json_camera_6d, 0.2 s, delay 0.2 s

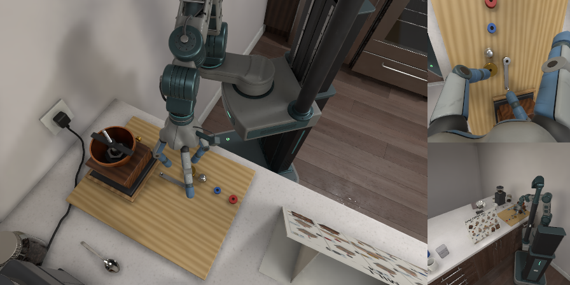R -92 51 779, -8 69 72, -96 13 -23, 54, tips 0 -37 158, 124 0 138, 0 36 157, -124 0 138. Base. Camera 1699, 1 -50 -87
{"arm": {"position": [-0.092, 0.051, 0.779], "rotation": [0.255, 0.711, -0.655, -0.963, 0.129, -0.235], "gripper": 0.054, "thumb": [0.000, -0.037, 0.158], "index": [0.124, 0.000, 0.138], "middle": [0.000, 0.036, 0.157], "ring": [-0.124, 0.000, 0.138]}, "base": [0.000, 0.000, 0.000]}

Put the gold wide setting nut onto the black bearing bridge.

{"arm": {"position": [-0.075, 0.069, 0.808], "rotation": [0.249, 0.835, -0.491, -0.969, 0.211, -0.132], "gripper": 0.054, "thumb": [0.000, -0.037, 0.157], "index": [0.123, 0.000, 0.139], "middle": [0.000, 0.037, 0.157], "ring": [-0.124, 0.000, 0.138]}, "base": [0.000, 0.000, 0.000]}
